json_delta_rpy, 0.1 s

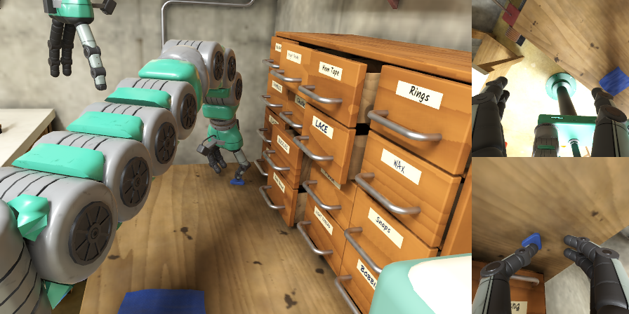R 873 123 27, 33 13 -94, -7 99 11, 39, tips 0 -28 144, 12 29 146, -12 29 146. L 559 214 281, 0 0 -100, 0 -100 0, 126, tips 0 75 145, 12 -74 147, -12 -74 147. Camera 263 -425 404, 70 61 -38, 67 -74 5

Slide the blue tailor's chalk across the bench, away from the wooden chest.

{"right": {"position": {"x": -8.5, "y": -2.2, "z": -0.7}, "rotation": {"roll": -0.7, "pitch": 1.4, "yaw": 0.0}, "grip": 0.33}}
